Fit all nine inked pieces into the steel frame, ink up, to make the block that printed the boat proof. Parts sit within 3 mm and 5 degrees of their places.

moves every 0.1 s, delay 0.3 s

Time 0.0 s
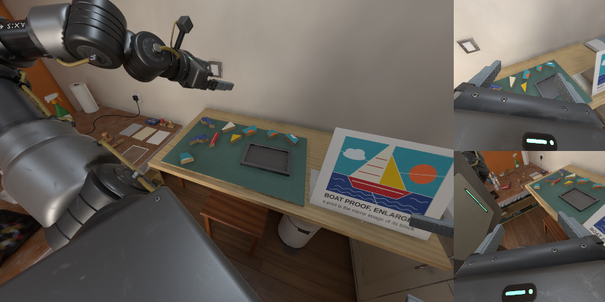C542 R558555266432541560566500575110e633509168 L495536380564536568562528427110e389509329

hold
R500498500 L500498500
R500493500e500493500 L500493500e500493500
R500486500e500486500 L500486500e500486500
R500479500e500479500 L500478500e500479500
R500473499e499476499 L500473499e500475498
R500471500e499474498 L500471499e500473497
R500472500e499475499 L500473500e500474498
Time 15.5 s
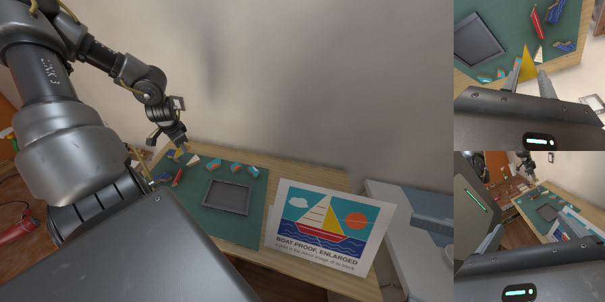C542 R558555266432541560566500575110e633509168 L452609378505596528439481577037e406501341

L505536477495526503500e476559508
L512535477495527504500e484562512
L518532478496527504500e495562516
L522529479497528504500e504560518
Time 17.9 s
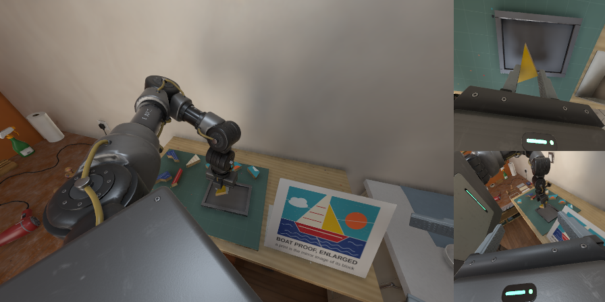C542 R558556266432541560566500575110e633509169 L498642352503599513586504450037e451548374

L503491508501514500500e494488499
L502494507502511500500e495493499
L502494506501509499500e493493499
L501496505501506499500e494495499
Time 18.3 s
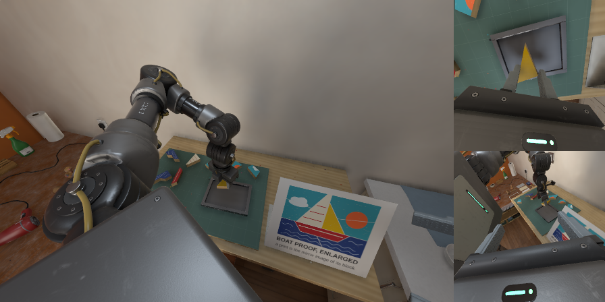C542 R558554266432541560566500575110e632508168 L499637356506599515574506433037e449541373

L501497503500504500500
L500499501
hold
hold
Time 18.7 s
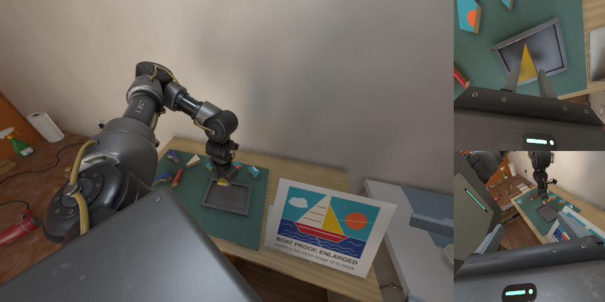C542 R558555266432541560566500575110e633509168 L500636358508598515566506425037e447541373

hold
L500507500499500501500
L499516500497500502500
L499528500494500503500
L499534500492501504500
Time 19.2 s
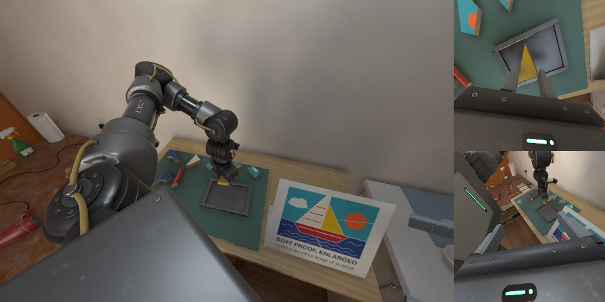C542 R558555266432541560566500575110e633509168 L500636358508599515565506424037e447541373

L499536500491501504500
L499531500492501503500
L499522499495500502500
L499513499497500501500
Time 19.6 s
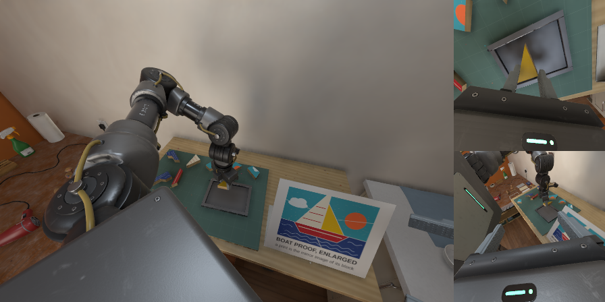C542 R558555266432541560566500575110e633509168 L500647358503600507564503424037e450548374

L500506499498500501500e501507500
L500503500e497507500
hold
hold
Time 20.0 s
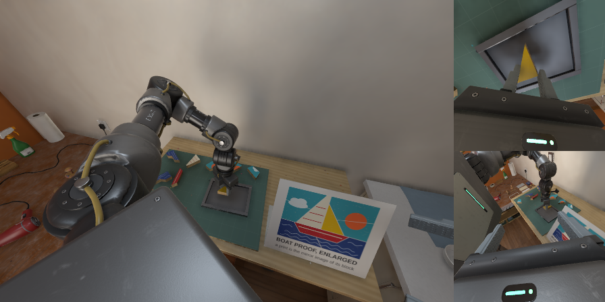C542 R558555266432541560566500575110e633509168 L500655358501600500564500423037e451551374

hold
hold
hold
L499505499
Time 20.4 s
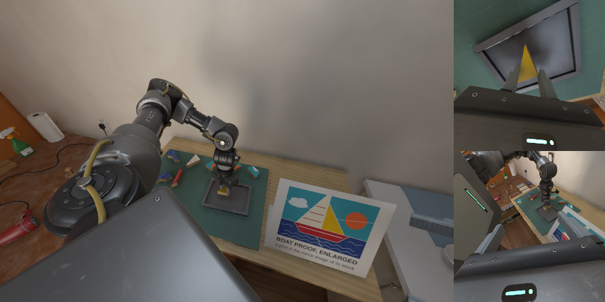C542 R558555266432541560566500575110e633508168 L500655358500600499564499423037e451553373

L499511499
L499514499
L500512500
L500509500
L500507500
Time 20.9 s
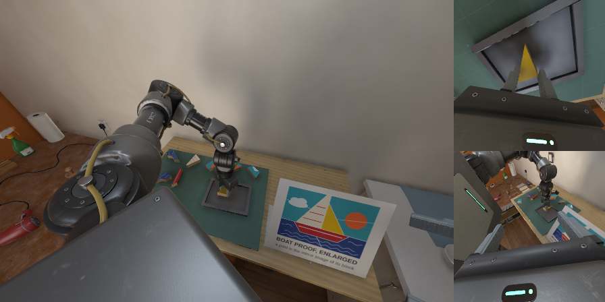C542 R558555266432541560566500575110e633509168 L499658358500600499564500423037e451554374

L500504500
L500502500
L500501500
hold
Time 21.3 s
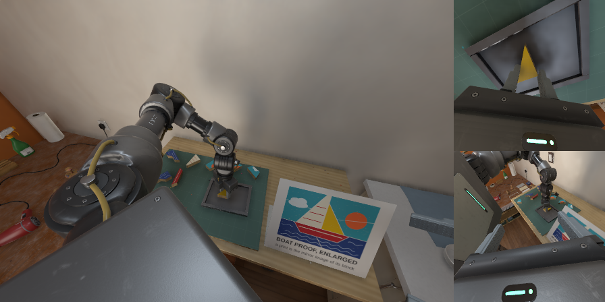C542 R558555266432541560566500575110e633509168 L499661358500600500564500423037e452556374

hold
L500501500500499500510
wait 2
L500501500
hold
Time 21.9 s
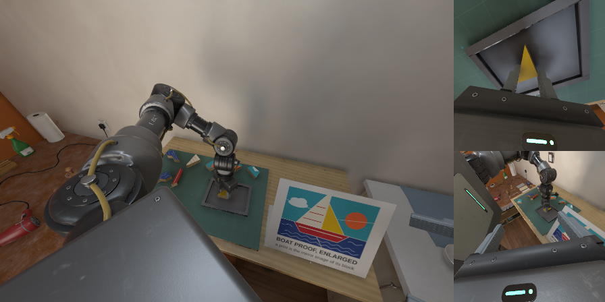C542 R558555266432541560566500575110e633509168 L499661358500600500565500424041e452556374

hold
L500496500
L500490500
L501482504502500499500
L504477512505500497500
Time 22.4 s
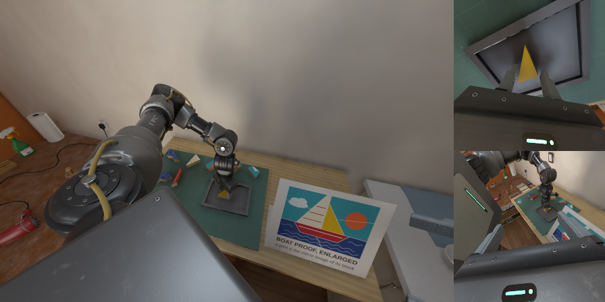C542 R558555266432541560566500575110e633509168 L499661358500600500565500424047e452556373

L507476523510499495515
L510479534514497492500
L513484544516496491500
L516488554515496492500e492495500
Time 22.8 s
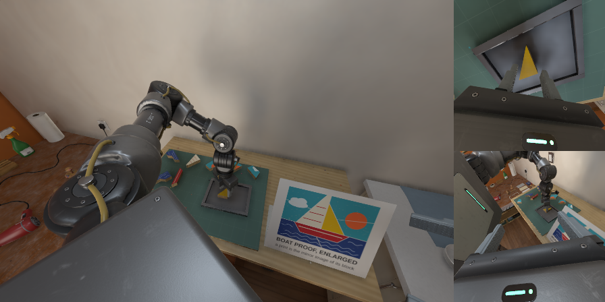C542 R558555266432541560566500575110e633509168 L501653362504600506565502424047e448552373

Re500501499 L516493559511496493500e496497499
L517498561506496494500e499500500
L517502557502496493500e499504500
L516505549500497491500e498506500
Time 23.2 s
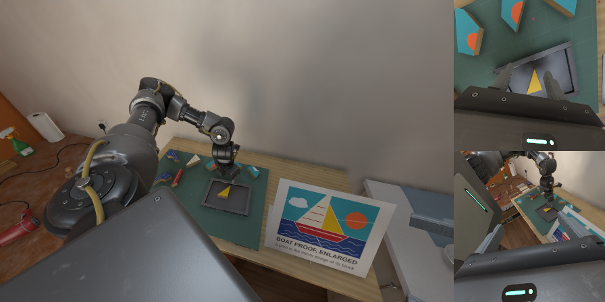C542 R558554266432541560566500575110e633508168 L506648378512597523569508428062e445550373

L512508538500498491500
L508511526501499493500
L505511514501500496500
L502510506
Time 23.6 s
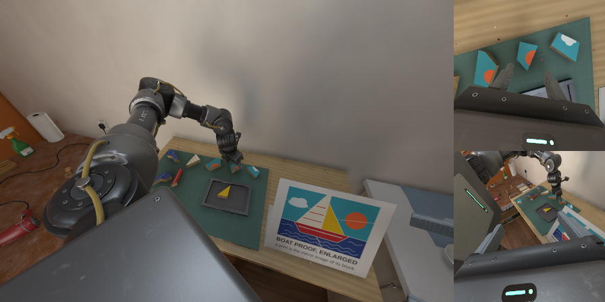C542 R558554266432541560566500575110e632508168 L512649399521594526573502432062e445552373

L501507501
L500505500
hold
hold
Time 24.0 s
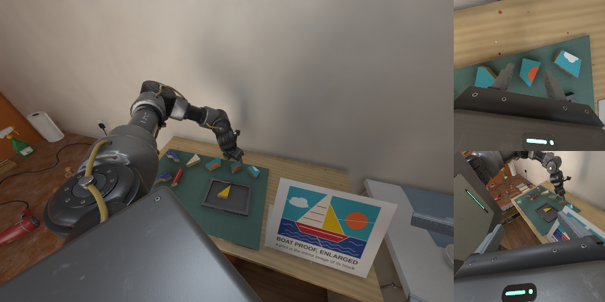C542 R558554266432541560566500575110e633508168 L513653403525593527573500432062e445554373

L500500499
hold
hold
L500505498
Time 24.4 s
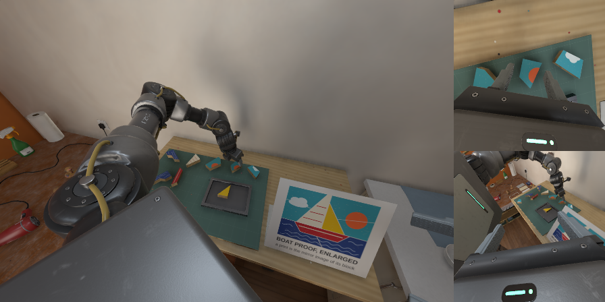C542 R558554266432541560566500575110e633508168 L513654403525593527573500432062e446555373

L500511497
L499516497
L500518498
L500517499
L500513500
